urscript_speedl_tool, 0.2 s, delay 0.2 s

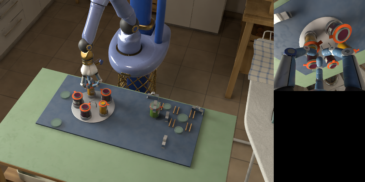R -209 1430 1423, 7 97 -22, 30 -23 -93, 17, tips 0 -16 133, 14 8 133, -14 9 133. Base. Camera 1537, 2 72 70, 100 -3 0

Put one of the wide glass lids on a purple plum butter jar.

speedl(in_tool([0.000, 0.017, -0.072, 0.00, 0.00, 0.00]), a=5)
rq_move(225)
set_thumb([0.000, 0.000, 0.000])
set_index([0.000, 0.000, 0.000])
set_middle([0.000, 0.000, 0.000])
set_base([0.000, 0.000, 0.00])
